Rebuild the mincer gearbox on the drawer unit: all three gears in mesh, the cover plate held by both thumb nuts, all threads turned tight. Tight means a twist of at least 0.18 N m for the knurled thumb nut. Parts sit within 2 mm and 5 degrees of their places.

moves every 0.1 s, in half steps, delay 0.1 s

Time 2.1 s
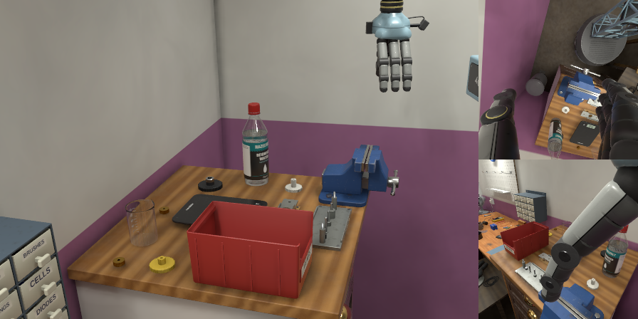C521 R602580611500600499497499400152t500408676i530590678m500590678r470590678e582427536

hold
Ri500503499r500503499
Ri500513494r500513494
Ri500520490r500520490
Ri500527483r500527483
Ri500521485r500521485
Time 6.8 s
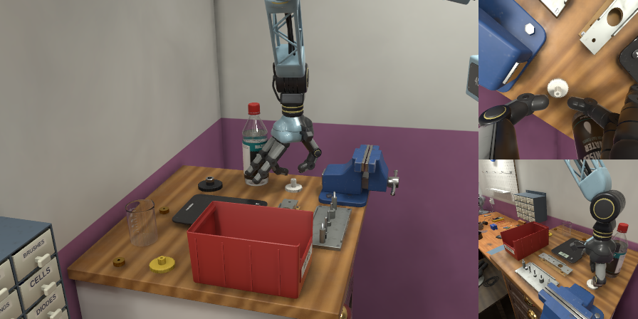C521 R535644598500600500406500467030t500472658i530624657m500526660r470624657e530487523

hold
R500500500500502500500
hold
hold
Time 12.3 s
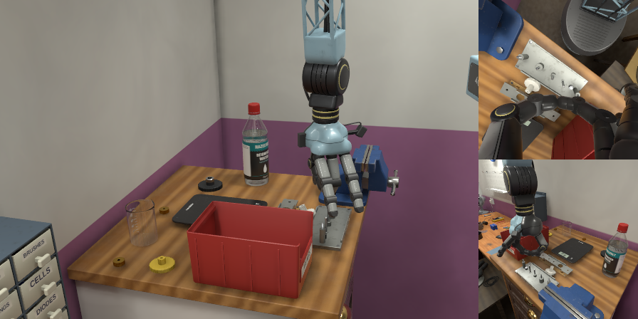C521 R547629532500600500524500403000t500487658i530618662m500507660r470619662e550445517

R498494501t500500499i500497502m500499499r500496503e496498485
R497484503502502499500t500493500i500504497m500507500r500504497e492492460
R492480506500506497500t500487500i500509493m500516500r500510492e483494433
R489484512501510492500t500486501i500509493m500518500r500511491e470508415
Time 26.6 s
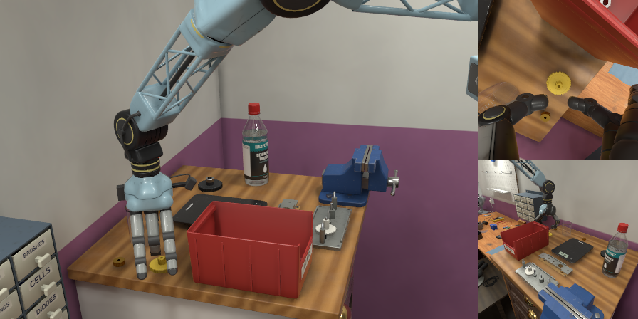C521 R450643502500600500520500402031t500471658i530625657m500526660r470625657e522500451

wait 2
R503508500e499496508
R506516500e498504507
R510530502500498500500
R511538501
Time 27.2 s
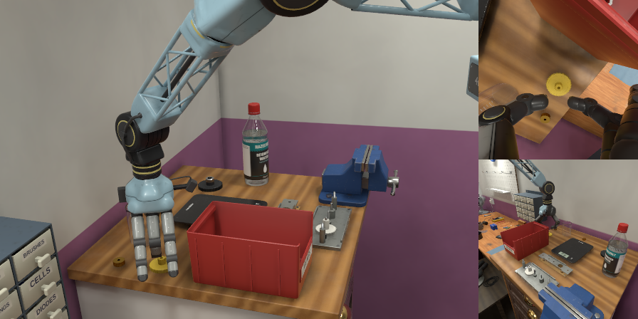C521 R450645503500600500519500402031t500471658i530625657m500526660r470625657e522501452

R508542501
R503538500
R502528499
R499516498
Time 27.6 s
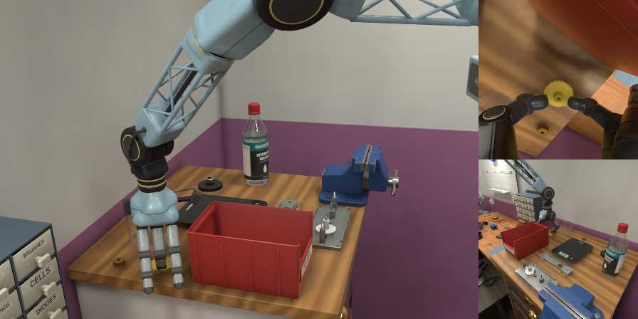C521 R452653503500600500520500402031t500471658i530625657m500526660r470625657e521506453

R500506500
hold
R500506500499500498500t500501500m500501501
hold
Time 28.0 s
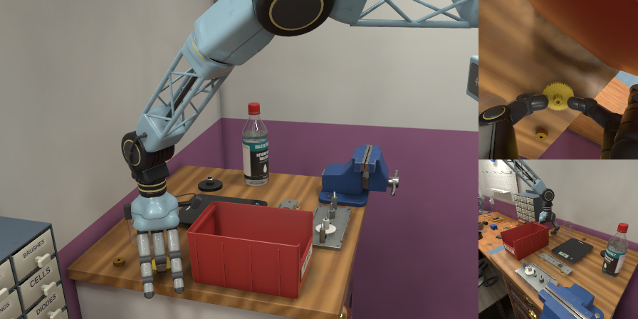C521 R451654503500600500520501402031t500471658i530625657m500525659r470625657e520507453

hold
R502502499t500502500m500499501
R502500499t500505500m500496501
hold
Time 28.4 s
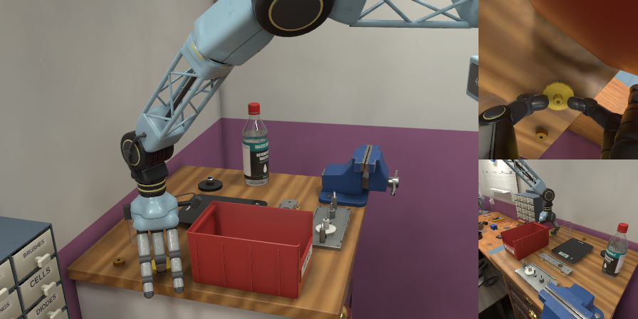C521 R451654503500600500520500402029t500472658i530625657m500525660r470625657e520508453

R501500502m500495500
Rt500503500m500495500
Rt500503500m500495500
Rt500503500m500495500
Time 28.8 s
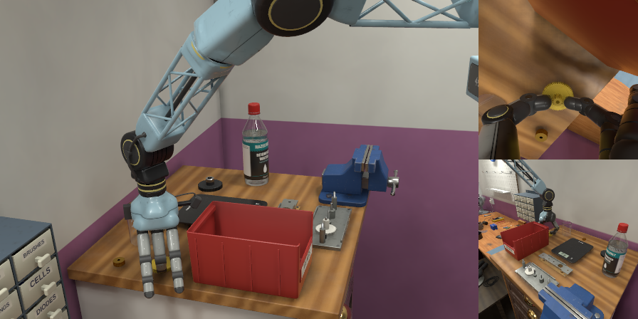C521 R452654503500600500520500402019t500477658i530625657m500519660r470625657e520508453

Rt500503500m500495500
Rt500504500m500495500
Rt500504500m500501500
Rt500500499m500499499
R500500500t500501499i500497503m500496498r500498501
R500494500t500502498i500493506m500492496r500494505
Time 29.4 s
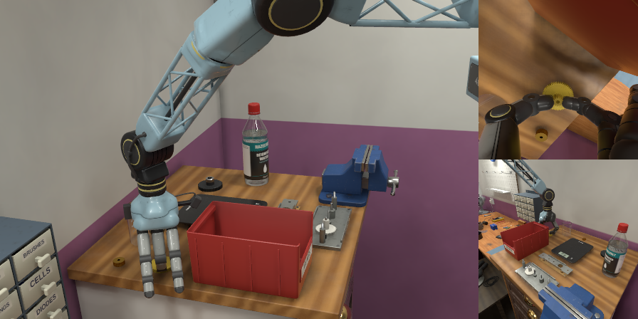C521 R452654503500600500520500402012t500481658i530625657m500516660r470625657e520507453

R500484500t500503498i500493506m500492496r500493506
R500466500t500504498i500492506m500492497r500492506
R500450500t500503499i500492506m500495499r500492506
R500436500t500502500i500492506m500498500r500492506
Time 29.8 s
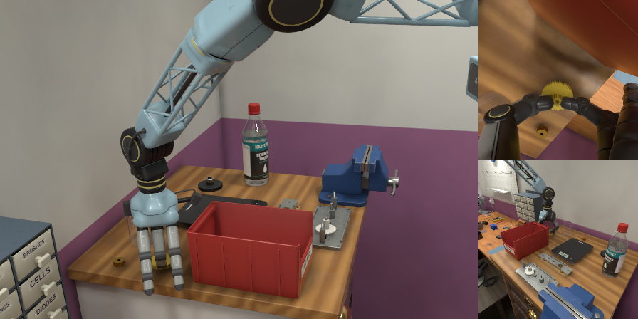C521 R452651503500600500520500402010t500480657i530618663m500513659r470617663e521505453

R500428500i500492505r500492505e512444492
R498422501500500500500t500502499i500495503m500497498r500495503
R500420500r500498501
R500418500i500499501r500499500
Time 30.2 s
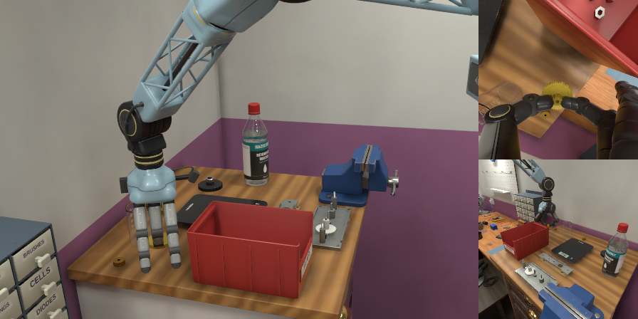C521 R452637503500600500520500402010t500480658i530608670m500514660r470607670e523494451

R501412502i500498501m500496498r500498501
R511402504t500503499i500496502m500495498r500496502
R525398511500496500500t500503498i500496502m500494497r500494503
R550402518500492500500t500504498i500494503r500493504e537410500
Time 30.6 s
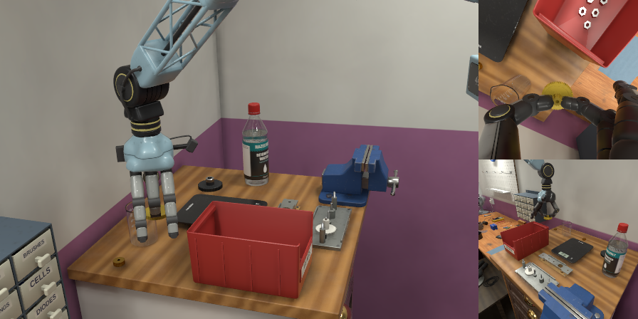C521 R452619503499600500521500402010t500480658i530605671m500514660r470605671e528481448

R573416527500488497500i500493504m500493497r500493503e542406506
R595438535500486497500i500493503m500493496r500495503
R607462540500484497500t500505498i500495502m500492496r500496502
R617486542502484499500
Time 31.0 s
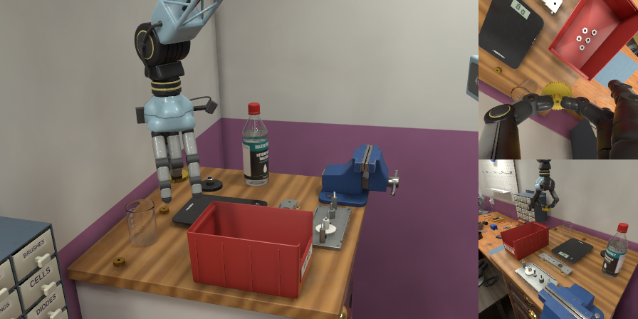C521 R466602508499600500528500404009t500481657i530598675m500513660r470597675e536462449

R618502544502482499500
R618516544500482497500
R617524542500482497500e517460554
R614532542500484497500e513466562
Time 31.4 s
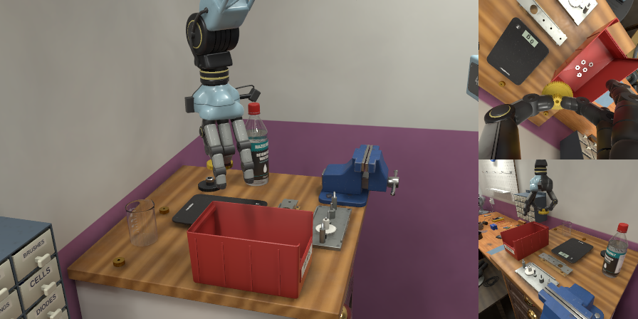C521 R490601516499600500540500408009t500481657i530595676m500513660r470595676e543449455

R613536540500484497500
R613542540500484497500
R610546537502484499500
R602546537500486500500
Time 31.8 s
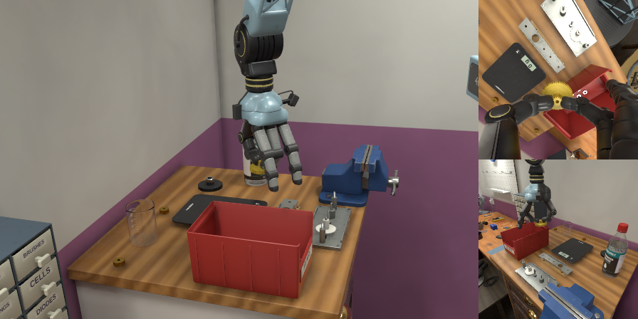C521 R514608524500600500551500414009t500481657i530595676m500513660r470595676e545443470

R594546533499486498500e499502588
R587548531499488498500e485520563
R580550526500488497500e483528557
R576550525502488499500e491524579
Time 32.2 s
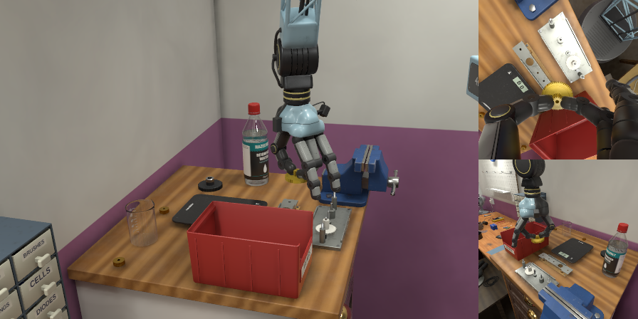C521 R533618532500600500560500420009t500481657i530595676m500513660r470595676e544444487

R570552524500490500500
R563552522500492500500e486538573
R543554513500494500500e470552533
R522552505500496500500e463560505
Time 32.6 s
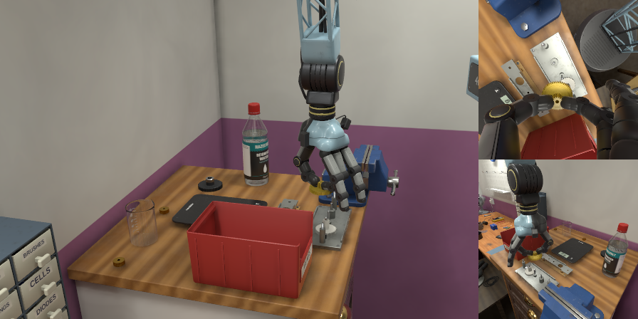C521 R547629537500600500565500424009t500481657i530595676m500513660r470595676e542450503

R508542504t500504498i500499501m500493497r500499500
R503526503m500494498
R500512500t500503499m500495498
R499504498t500502499i500503498m500496498r500504498
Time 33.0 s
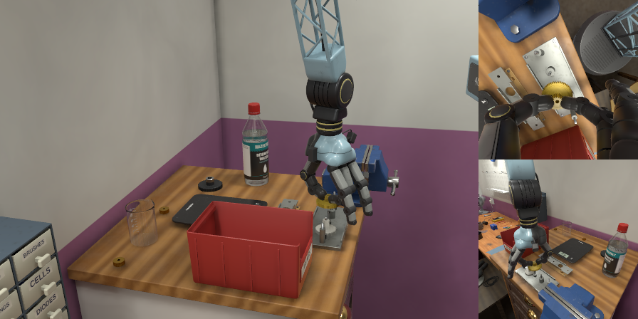C521 R550638538500600500566500425009t500481657i530595676m500513660r470594676e536460504

R500502500i500507496r500508497
Ri500509495r500509496
Ri500508496r500507496
hold
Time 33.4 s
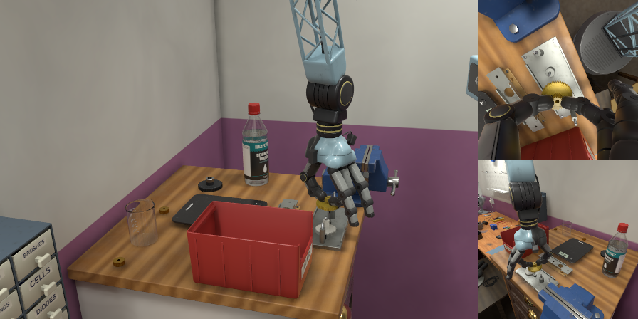C521 R550639538500600500566500425010t500481658i530600673m500514660r470601673e535460504

Ri500504498r500504498
R500504497
R502510493
R502514493
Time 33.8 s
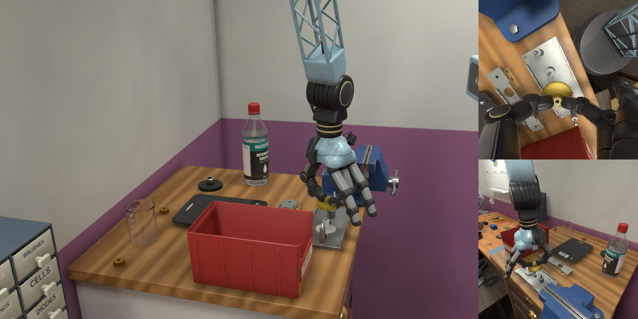C521 R550639537500600500566500425010t500481658i530606670m500514660r470607670e535461503

R500518494
R500524497
R500528500
R500528500
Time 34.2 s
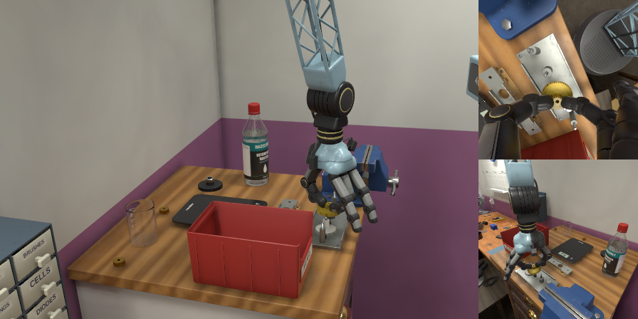C521 R550643536500600500566500425010t500481658i530607670m500514660r470607670e532465502

R500526500
R502520499
R500512500
Rm500495498
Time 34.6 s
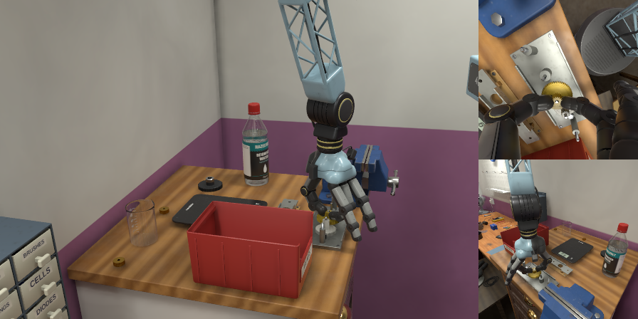C521 R550648536500600500566500425010t500480658i530607670m500513660r470607670e529471501

Rm500496498r500499500
hold
hold
R502500499t500501500m500497499r500501500
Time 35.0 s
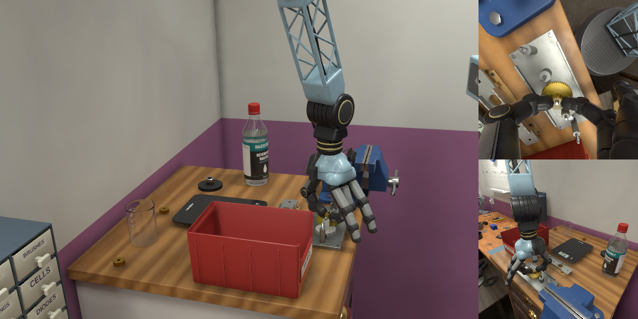C521 R550649536500600500566500425010t500480658i530607670m500513660r470606670e529472501

Rt500501500m500499500
Rt500499500m500501500
R500500500r500499500
Rt500499500m500501500
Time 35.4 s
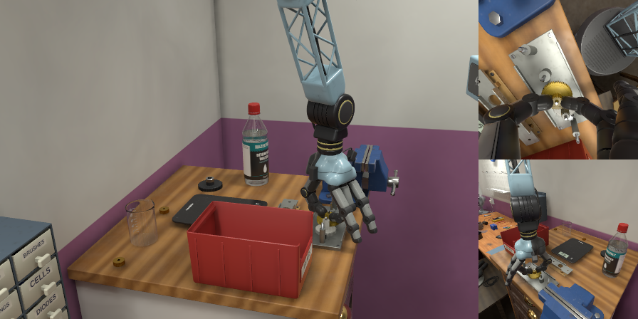C521 R550649536500600500566500425011t500479658i530607670m500514661r470607670e529472500

Rt500499500m500502500
Rt500495500m500504500
Rt500491501i500508495m500509500r500509495
Rt500493500i500513491r500512492
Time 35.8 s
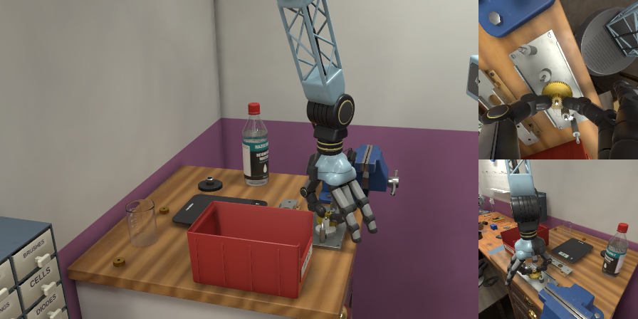C521 R550649536500600500566500425018t500476658i530607670m500517660r470606670e529472501

Rt500497500i500513490r500513490
Ri500510492r500509492
Rt500501500i500506495r500507494
Ri500504497
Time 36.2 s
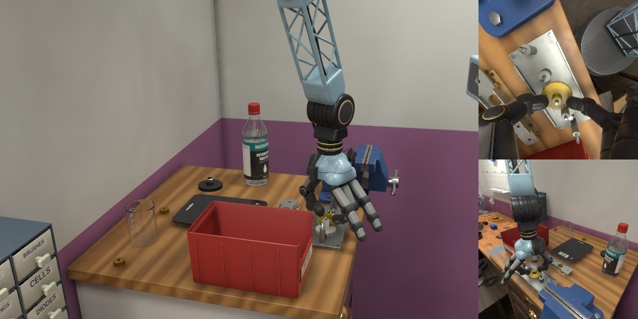C521 R550649536500600500566500425029t500472658i530622659m500524661r470621660e529472500

Rt500501500
R500496500t500501500r500501499
R500490500
R500478500
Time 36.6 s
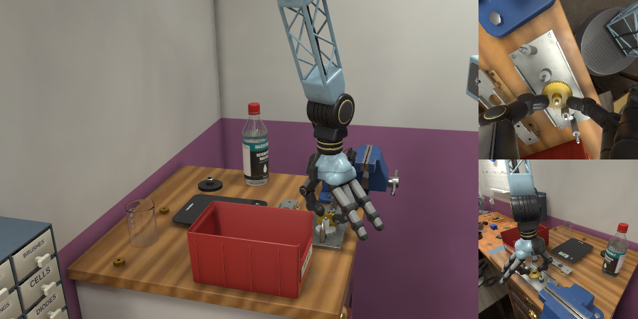C521 R550648536500600500566500425028t500473658i530625657m500524661r470624657e529472501

R500462500r500501500
R500454500
R501462502
R500476500
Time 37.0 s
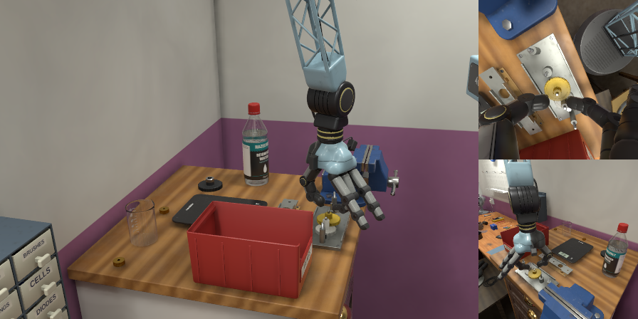C521 R550641536499600500566500425028t500473658i530625657m500524661r470625656e533464501

hold
hold
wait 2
Rt500495506m500506505
Rt500480515m500524515
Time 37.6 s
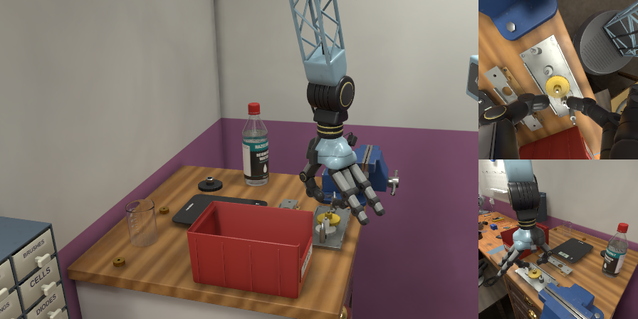C521 R550639536500600500566500425028t500473658i530625657m500524661r470625657e535461502

Rt500457520m500547519
Rt500444512m500551512
Rt500454503m500541502
Rt500476498m500522497
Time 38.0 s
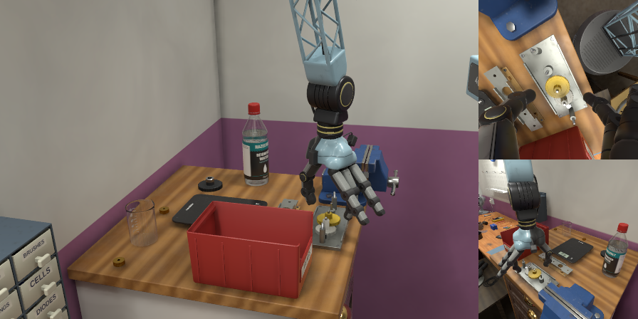C521 R550639536500600500566500425110t500435679i530625657m500568681r470625657e535461502

Rt500488497
hold
Rt500498499m500499500
R500488500t500504500m500495500
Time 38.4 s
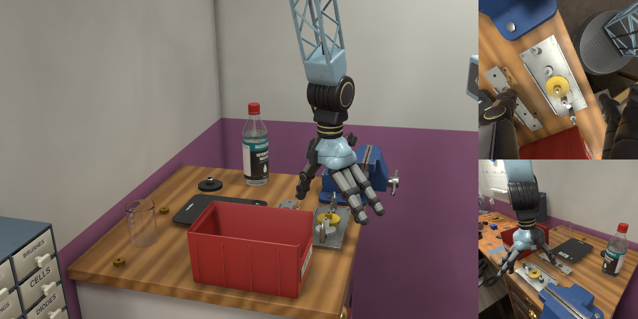C521 R550639536500600500566500425152t500408676i530625657m500590678r470625657e535461502

R500474500t500508500m500492500
R496452498t500509500m500491500
R490434498500502500500t500510500m500490500
R475432495500506500500t500509500m500490500e545430485
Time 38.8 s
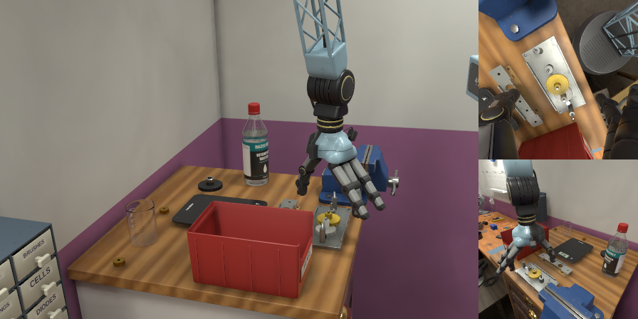C521 R550634536500600500566500425142t500416677i530625657m500581678r470625657e539455503

R460446490500510500500t500507499m500490499e522456452
R447458484499514498500t500506499m500490500
R436462486499518498500t500506499m500489500
R422466488500522500500t500507500m500489500
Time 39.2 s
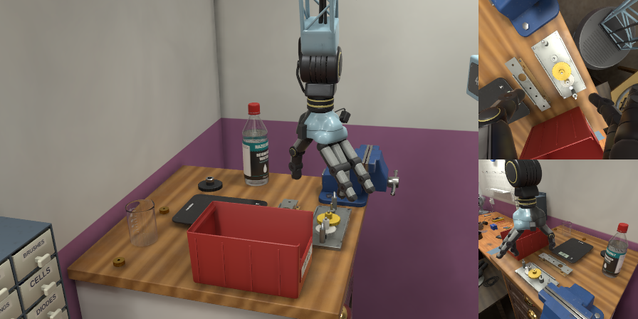C521 R543622534500600500561500421119t500425676i530625657m500568678r470625657e545444496

R407470487500526500500t500508500m500489500
R390474491500534500500t500509500m500489500
R379478500500540500500t500509500m500489500
R374486512501546502500t500509500m500488500
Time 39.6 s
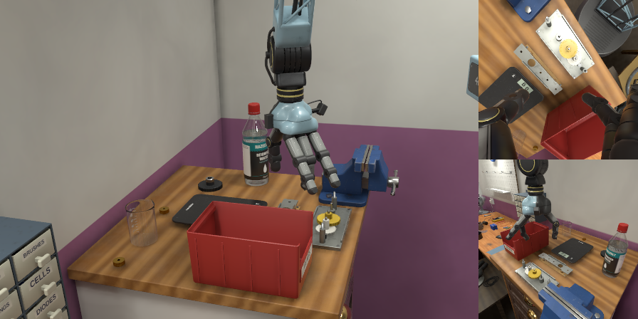C521 R525615532500600499545499411098t500433676i530625657m500555678r470625657e541447477

R375492522501550502500t500509500m500488500
R379500537501552502500t500509500m500488500
R384504552501554502500t500509500m500488500
R395512571500556503500t500509500m500495500
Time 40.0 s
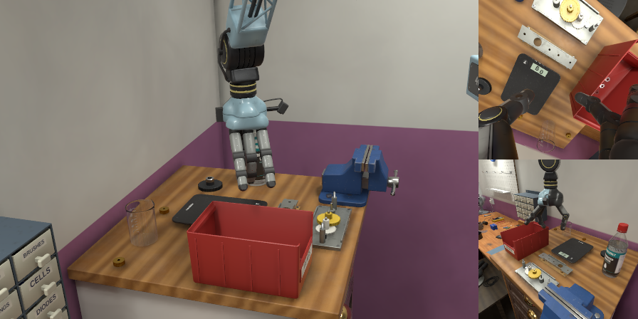C521 R499613536501600500512500401074t500443676i530625657m500541678r470625657e534460465

R405516583500558503500t500510500m500495500
R421520599500558503500t500511500m500496500
R434524608500556503500t500512500
R449526616500552503500t500512500
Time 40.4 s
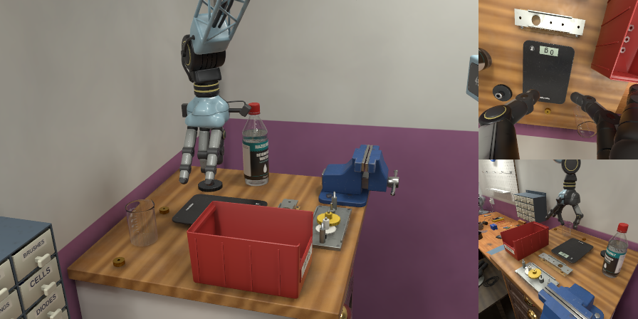C521 R479615552502600500471500404055t500454676i530625657m500533678r470625657e524479471

R463530620500548503500t500502499i500499500m500496499
R477530624501546504500t500501500i500500499m500499500e488568600
R488534625501544504500t500503500i500501499m500501500e497560605
R498534625501540504500t500502500m500499500
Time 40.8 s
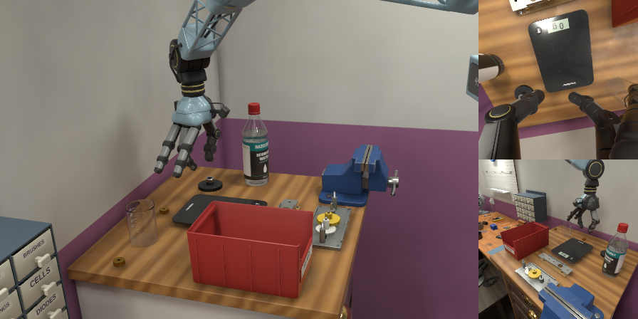C521 R471621576502600500440501420044t500462676i530623658m500529678r470625657e520496489

R504536620500534503500t500505499i500498502m500494499r500498502
R510534604500528503500t500502500i500500501m500501500r500500499
R513534586501522504500t500503500
R511538556501514504500
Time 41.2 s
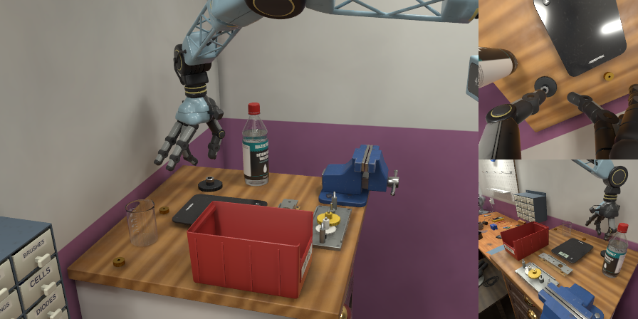C521 R470628599502600499422501438038t500465676i530624658m500527677r470624658e521509509

R509544532t500501500r500503497
R504538515501504502500r500503497
R504526505501502502500r500503497
R500512500
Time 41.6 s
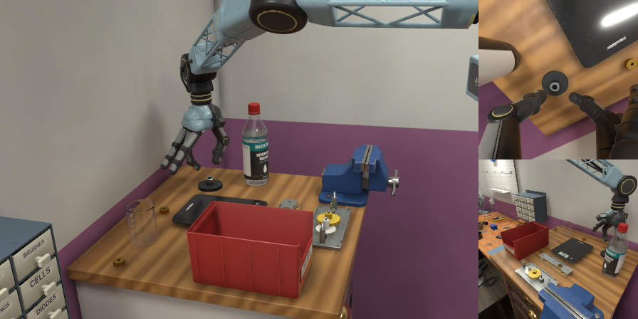C521 R472636607501600500418501443041t500467676i530625657m500531678r470620661e522517517

Rr500503497
Rr500503497
Rr500503497
Rr500503497
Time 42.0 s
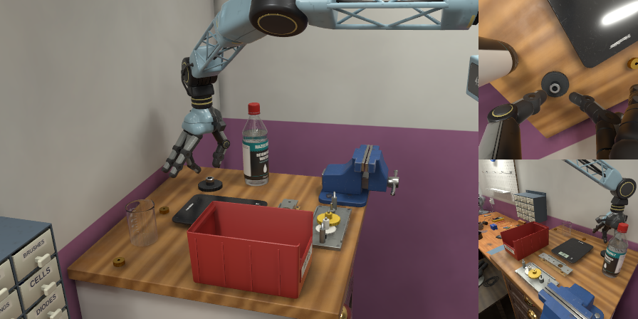C521 R472637607500600500417500444041t500467676i530625657m500531678r470617664e522518517

Rr500504496
hold
R503506503r500506495
R504514505
R506526508
R508534509r500505496
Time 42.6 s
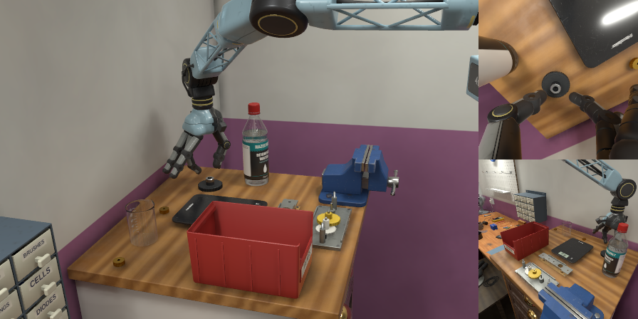C521 R472639608500600500417500444041t500467676i530625657m500531678r470617664e522519518

R508536506r500505496
R504534502r500505496
R499528498r500504496
R499518498
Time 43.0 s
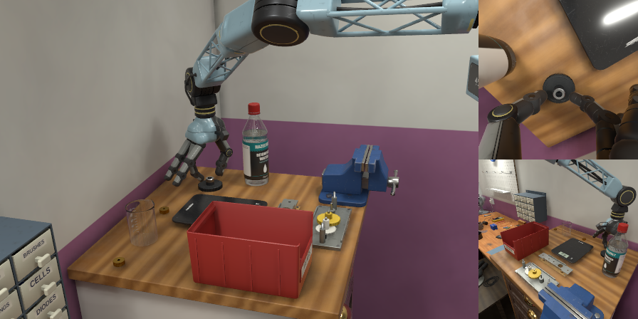C521 R474646609500600500417500444041t500467676i530625657m500531678r470622660e523524520

hold
R501502502
hold
R500502500
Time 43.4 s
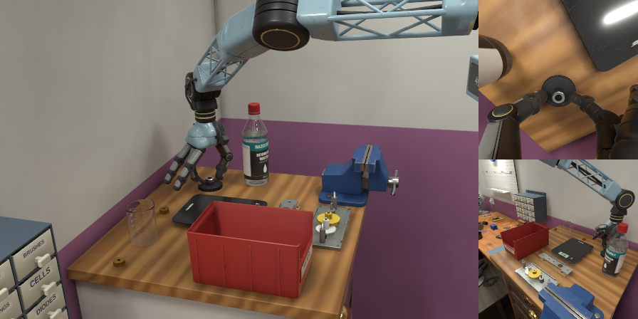C521 R473648609500600500417500444041t500467676i530625657m500531678r470624657e523525520

hold
hold
Rt500501500m500499500
Rt500505500m500496500
hold
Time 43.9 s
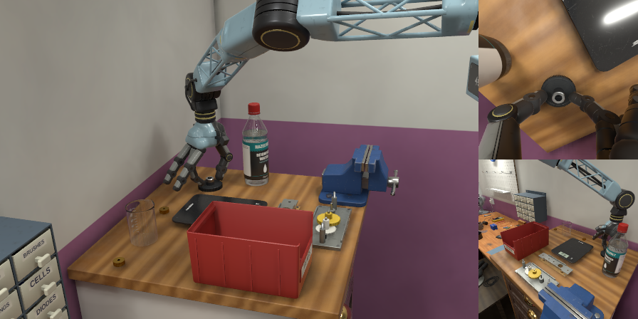C521 R473649609500600500417500444040t500467676i530625657m500530678r470624657e523525520

Rt500505500m500496500
Rt500505500m500496500
Rt500505500m500496500
Rt500505500m500496500
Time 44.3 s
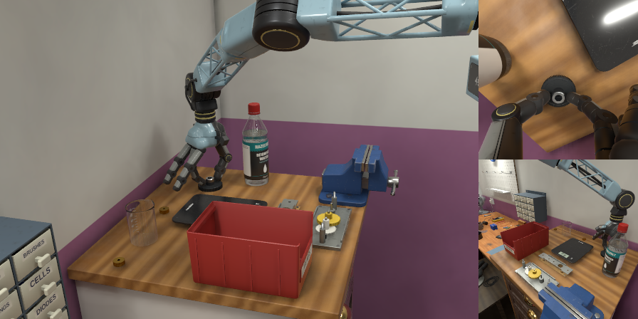C521 R473648609500600500417500444029t500473676i530625657m500525678r470624657e523525520

Rt500504500m500496500
Rt500504500m500496500
Rt500501500m500499500
Rt500504499i500498502m500494498r500498502
Rt500508497i500493506m500487495r500493506
Rt500511496i500493506m500483494r500493506
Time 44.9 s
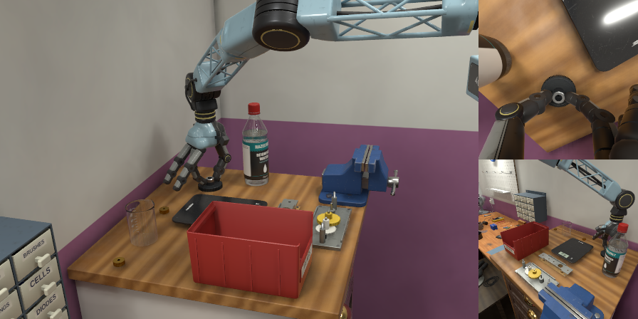C521 R473648609500600500417500444022t500477676i530624657m500522678r470624657e523525520

R502492499i500492506r500492506
R502484496t500511496i500492506m500484494r500492506
R503472485i500492506r500492506
R507462471i500492505r500492505
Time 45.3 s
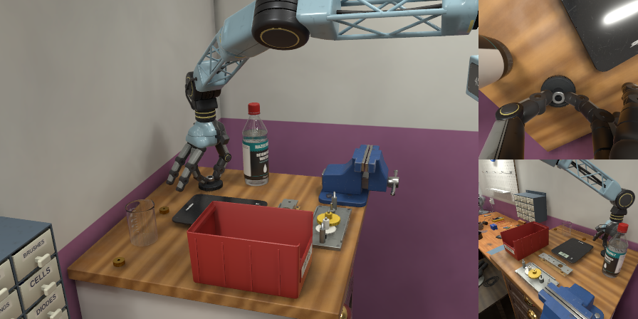C521 R474647609500600500417500444019t500478675i530615665m500520677r470615665e523524519

R514454451i500492505r500492505
R525454434i500492505r500492505
R537454416i500492505r500492505e488418418
R547454405i500492504r500492504
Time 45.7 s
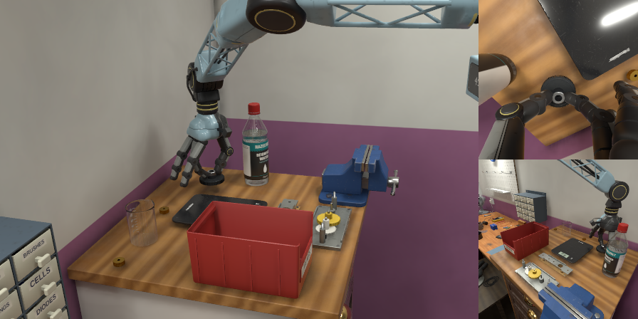C521 R476639600499600500418500443019t500478675i530605671m500520677r470605671e520513509

R558458398
R568462398
R577468403i500497501r500497501
R585470409
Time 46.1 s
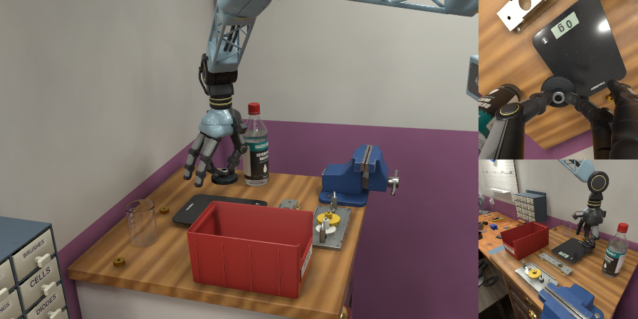C521 R488631579499600500418499443019t500478675i530597675m500520677r470597675e520495490

R595476417
R599478421499502498500
R606484431
R611486440
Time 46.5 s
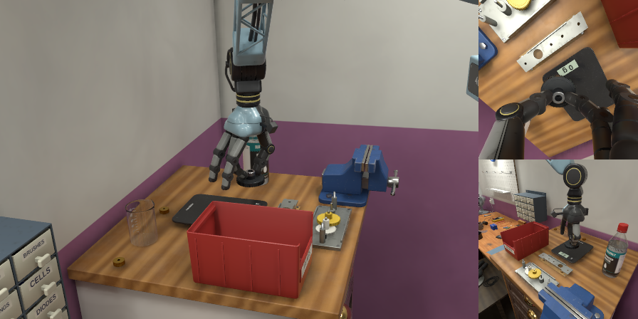C521 R507626562499600500417499444019t500478675i530595676m500520677r470595676e524480477

R618490450
R620494456
R619502467
R614506477500500497500
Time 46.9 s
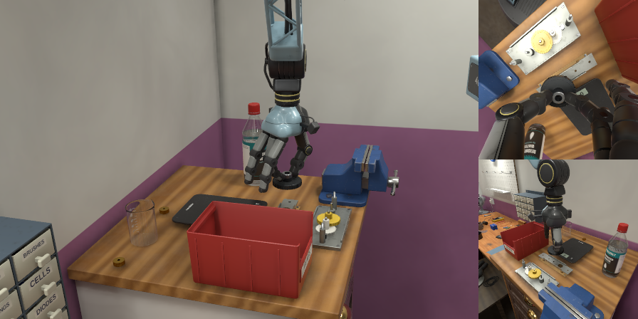C521 R530623551499600500417499444019t500478675i530595676m500520677r470595676e529468474

R597514488
R579520494
R551530498
R527538501
